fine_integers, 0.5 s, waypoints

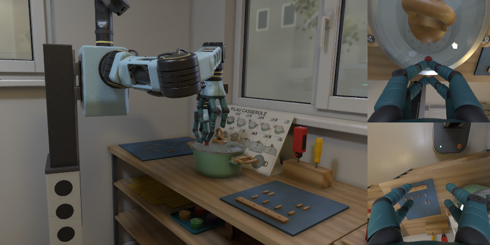R 354 -280 290, 0 0 -100, 0 100 0, 65, tips 19 -41 131, 19 40 131, -19 40 131, -19 -40 131. L 457 -6 166, 0 0 -100, 24 -97 0, 0, tips 19 6 132, 19 -8 132, -19 -7 132, -19 7 132. Base. Camera -91 -1147 446, 37 92 -16, 93 -37 1
35359,-27979,28951,18,-31409,12,6476,1861,-4054,13102,1857,4043,13090,-1857,4029,13077,-1857,-4004,13065,45680,-585,16617,31155,3824,45,0,1864,567,13184,1857,-830,13190,-1857,-748,13154,-1857,687,13157,0,0,0

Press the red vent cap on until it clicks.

35452,-27958,28920,18,-31399,35,6476,1861,-4070,13102,1857,4073,13091,-1857,4063,13077,-1857,-4037,13065,45694,-505,17625,31166,3836,-15,41,1862,546,13025,1857,-645,12924,-1857,-650,12934,-1857,570,12931,-1,-2,-1
